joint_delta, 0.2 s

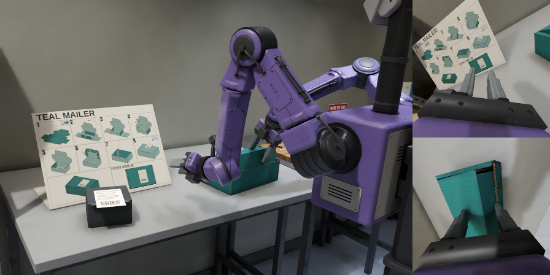R joints 123 24 62 111 -70 -75 14, 501 -42 920, 40 1 -92, -91 -4 -40, 62. L joints 147 9 -10 140 -34 81 114, 518 306 927, 97 3 -26, -14 -75 -64, 29. Torso joints 669. Base. Camera -430 1007 1347, 73 -63 -26, -64 -77 5

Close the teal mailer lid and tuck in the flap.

R453485529397697421389508 L484507329493220585414500 B500500500
